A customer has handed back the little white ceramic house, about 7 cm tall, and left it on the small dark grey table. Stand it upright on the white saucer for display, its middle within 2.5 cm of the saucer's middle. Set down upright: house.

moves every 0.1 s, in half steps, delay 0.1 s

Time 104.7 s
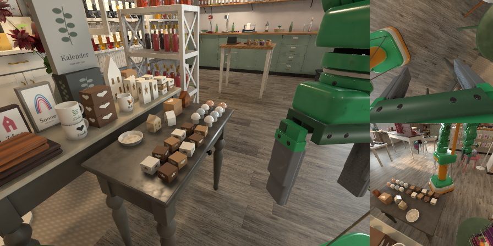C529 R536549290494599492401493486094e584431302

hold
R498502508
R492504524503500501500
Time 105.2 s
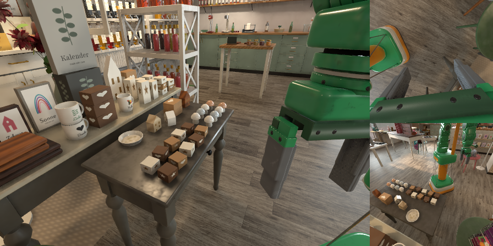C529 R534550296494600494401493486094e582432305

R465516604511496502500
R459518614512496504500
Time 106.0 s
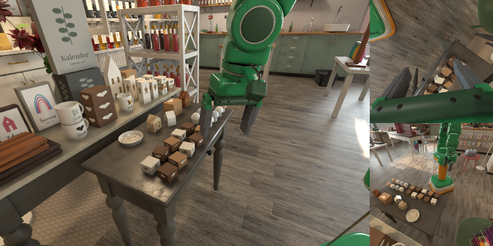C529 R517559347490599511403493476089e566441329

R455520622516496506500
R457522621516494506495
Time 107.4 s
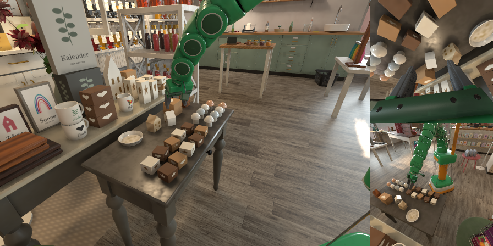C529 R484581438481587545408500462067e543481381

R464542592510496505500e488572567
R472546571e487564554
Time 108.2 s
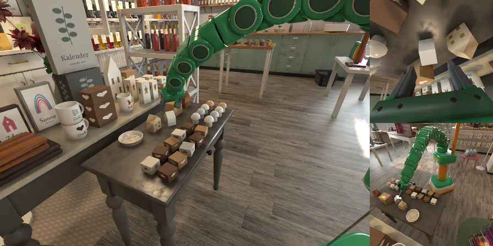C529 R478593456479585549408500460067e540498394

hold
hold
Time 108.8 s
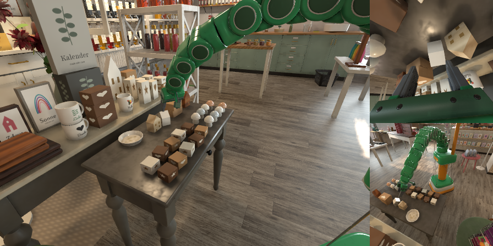C529 R476593457478585549409500459059e540500395

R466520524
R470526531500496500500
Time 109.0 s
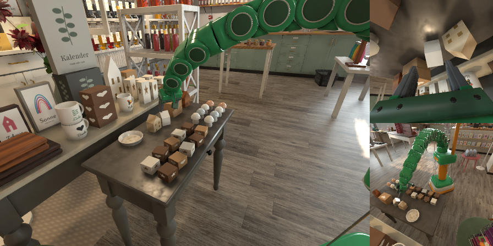C529 R472595460478585548409500458059e538505398

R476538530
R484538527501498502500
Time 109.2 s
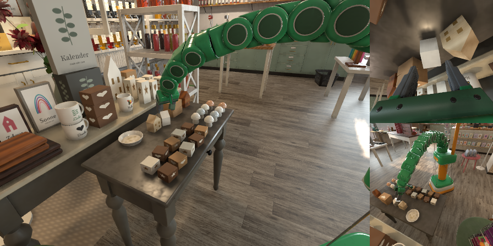C529 R469599463478585547410501457059e537513401

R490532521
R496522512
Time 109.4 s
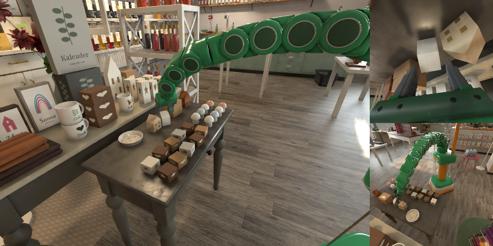C529 R468603465477585547410500456059e537518403

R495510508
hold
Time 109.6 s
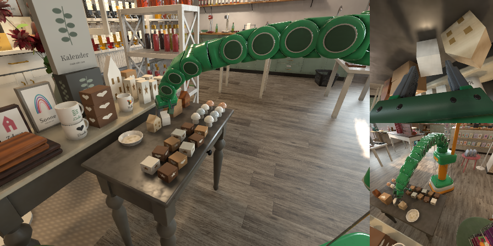C529 R468605466477585548410500456059e537520404

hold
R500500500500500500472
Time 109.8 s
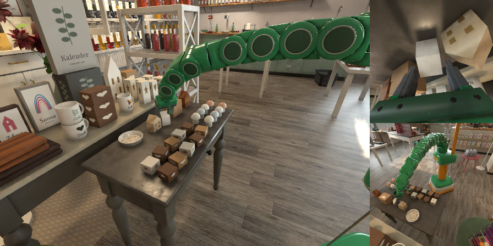C529 R467605466477585548410500456059e537520404

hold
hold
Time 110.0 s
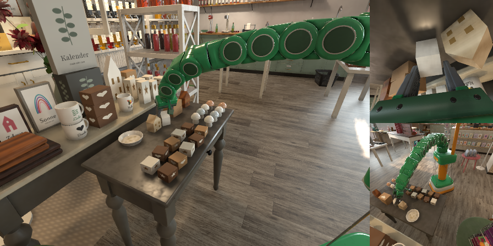C529 R468605466477585548410500456043e537521404

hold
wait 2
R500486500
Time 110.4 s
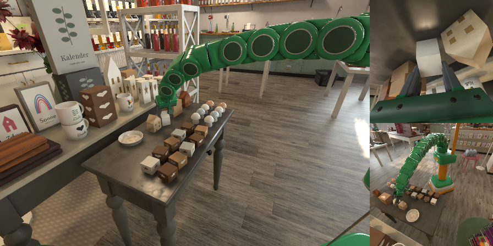C529 R468605466477585548410500456043e537521404

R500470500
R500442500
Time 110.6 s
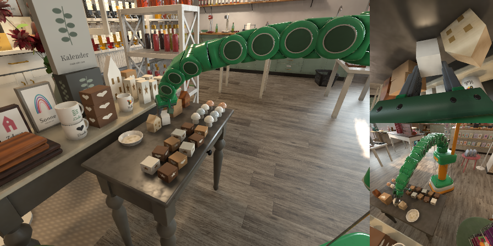C529 R468602466477585548410500456043e537518403

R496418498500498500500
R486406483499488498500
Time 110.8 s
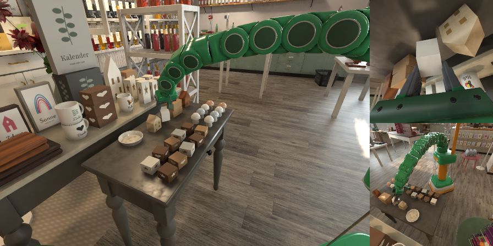C529 R467593466476585548410500456043e538511403

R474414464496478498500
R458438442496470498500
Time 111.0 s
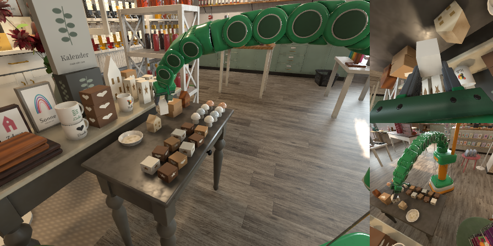C529 R464584462473585545414500448043e539504401

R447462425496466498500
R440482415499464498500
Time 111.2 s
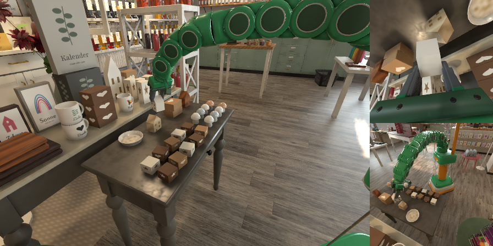C529 R459580454469586540422500438043e538502399

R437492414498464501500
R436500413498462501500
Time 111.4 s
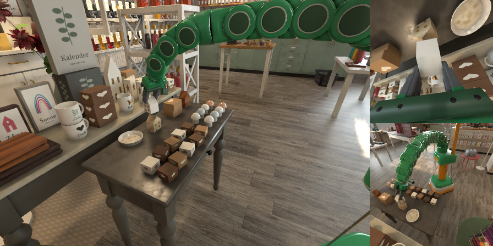C529 R452579444464586535431500428043e536503396

R439506413501462502500
R444522420500464504500
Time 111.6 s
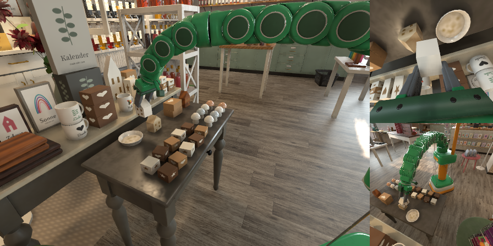C529 R445579435459586530442500419043e535506393

R450540430500466504500
R467552452500474504500
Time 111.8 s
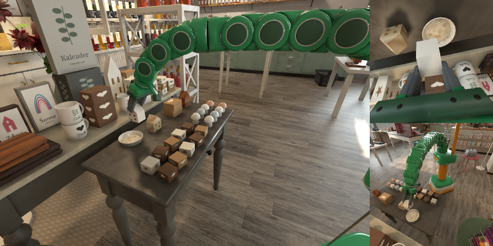C529 R439584427455586524453500412043e533512391

R481550474503484505500
R492542488502492503500
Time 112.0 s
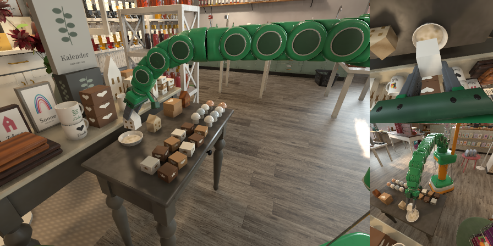C529 R437589424452585522459500409043e533517391

R500528496
R501512502
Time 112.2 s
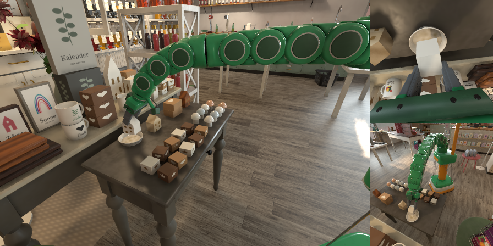C529 R437593423451585522460500408043e533519391

hold
hold
